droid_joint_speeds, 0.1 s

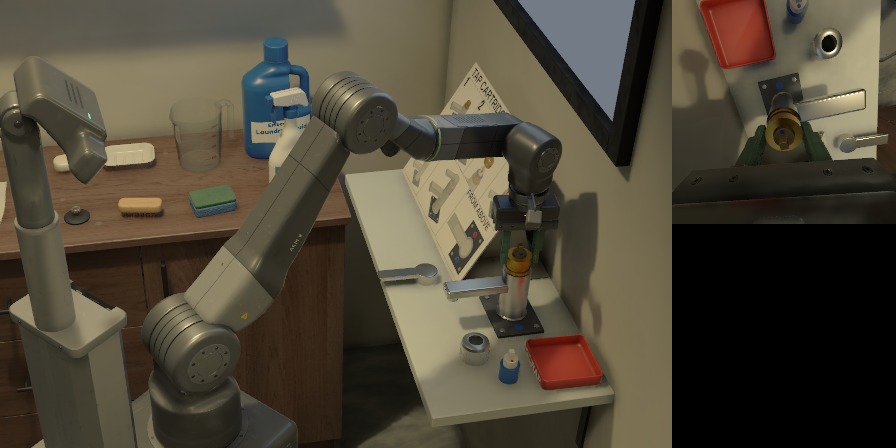R joints 18 51 56 0 73 -58, 646 -255 1003, 0 0 -100, -65 76 0, 45. Torso joints 488. Base. Camera -775 -910 2183, 65 49 -59, 61 -79 1

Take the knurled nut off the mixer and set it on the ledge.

[0.00, 0.00, 0.00, 0.00, 0.00, -2.05, 0.68, 0.000, 0.000, 0.000, 0.00]
